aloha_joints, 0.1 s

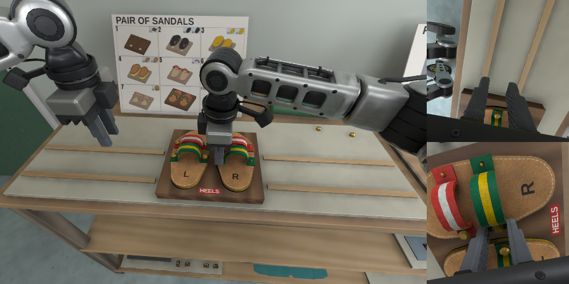R joints 80 13 -84 90 81 -94 -12, 426 6 67, -1 0 -100, -100 2 1, 24. L joints 83 56 -72 114 92 -103 -33, 400 234 147, 0 0 -100, 100 0 0, 24. Torso joints 353. Base. Head 3 46. Camera 120 4 427, 69 4 -72, 5 -100 0
[1.455, 0.983, -1.261, 1.985, 1.598, -1.790, -0.578, 0.22, 1.403, 0.223, -1.464, 1.573, 1.412, -1.640, -0.213, 0.22, 0.353, 0.000, 0.000, 0.000, 0.053, 0.802]

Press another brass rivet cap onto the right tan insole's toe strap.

[1.455, 0.984, -1.261, 1.985, 1.598, -1.790, -0.578, 0.22, 1.418, 0.224, -1.451, 1.580, 1.428, -1.658, -0.207, 0.22, 0.353, 0.000, 0.000, 0.000, 0.051, 0.801]
